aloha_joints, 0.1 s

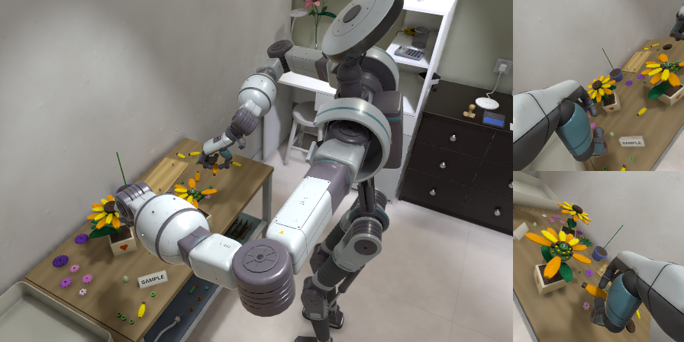R joints 88 42 -100 130 -150 77 -97, 531 -22 208, 3 -2 -100, 96 26 3, 9, tips 24 37 133, 26 78 135, 9 54 88. L joints 107 84 -104 111 88 -44 -3, 602 439 303, 0 0 -100, -87 49 0, 14, tips 24 -34 133, 26 -82 135, 9 -54 93. Torso joints 545. Base. Camera -27 1146 1271, 24 -73 -64, -95 -31 0
[1.871, 1.466, -1.823, 1.945, 1.543, -0.770, -0.045, 0.12, 0.024, -0.034, 0.133, 0.026, -0.082, 0.135, 0.009, -0.054, 0.093, 1.542, 0.728, -1.750, 2.275, -2.611, 1.335, -1.698, 0.08, 0.024, 0.037, 0.133, 0.026, 0.078, 0.135, 0.009, 0.054, 0.088, 0.545, 0.000, 0.000, 0.000]

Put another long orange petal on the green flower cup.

[1.871, 1.467, -1.823, 1.945, 1.544, -0.769, -0.046, 0.12, 0.024, -0.034, 0.133, 0.026, -0.082, 0.135, 0.009, -0.054, 0.093, 1.536, 0.613, -1.709, 2.255, -2.578, 1.540, -1.550, 0.06, 0.024, 0.038, 0.132, 0.026, 0.077, 0.134, 0.009, 0.054, 0.089, 0.545, 0.000, 0.000, 0.000]
